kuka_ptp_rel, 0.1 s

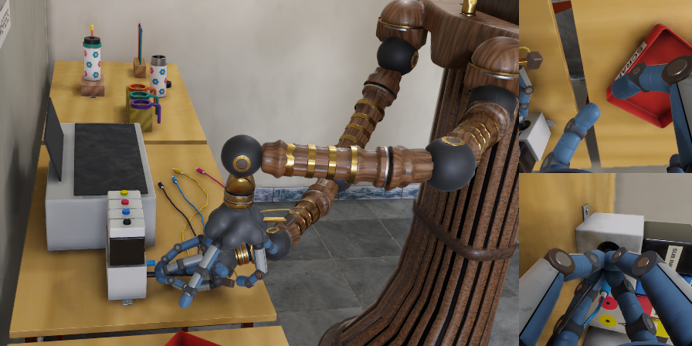R joints -36 43 -13 49 -64 -53 124, 913 228 53, 97 -10 -23, 9 -72 69, 0, tips 0 -12 179, 8 -2 178, 0 8 179, -12 1 179. L joints 48 90 -90 67 89 -90 -37, 816 460 170, 0 0 -100, -56 83 0, 25, tips 0 23 163, 143 0 160, 0 -23 163, -146 0 158. Torso joints 341. Base. Camera 1214 1594 959, -33 -85 -41, -94 32 9

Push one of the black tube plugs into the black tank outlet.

R: PTP_REL {A1 -0.05, A2 -0.26, A3 0.01, A4 0.45, A5 0.06, A6 -0.16, A7 -0.18}
R: GRIP(0.0)
R: SET_thumb({thumb_x 0.0, thumb_y -3.2, thumb_z 2.4})
R: SET_index({index_x 3.7, index_y 0.2, index_z 2.5})
R: SET_middle({middle_x 0.1, middle_y 3.4, middle_z 2.5})
R: SET_ring({ring_x -3.5, ring_y -0.3, ring_z 2.5})
L: GRIP(25.7)
